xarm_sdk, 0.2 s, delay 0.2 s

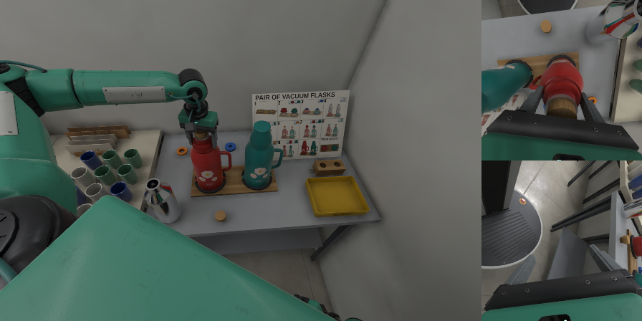R 218 -59 -6, -5 73 -68, 32 65 69, 110. L 504 376 242, 0 0 -100, -26 96 0, 73. Base. Head 27 50. Camera 121 37 737, 57 29 -77, 45 -89 0
right.set_servo_cartesian([217.8, -59.0, -5.6, 134.7, -15.5, 168.8])
right.set_gripper_position(850)
left.set_servo_cartesian([503.7, 376.3, 241.8, 179.9, -0.3, -164.7])
left.set_gripper_position(564)
base.move(0.0, 0.0, 0.0)
head.move(26.9, 50.0)

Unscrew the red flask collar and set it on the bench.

right.set_servo_cartesian([217.9, -59.2, -5.6, 134.6, -15.5, 168.9])
left.set_servo_cartesian([503.7, 375.9, 241.8, 179.7, 0.0, -138.8])
left.set_gripper_position(488)
base.move(0.1, -0.1, 0.0)
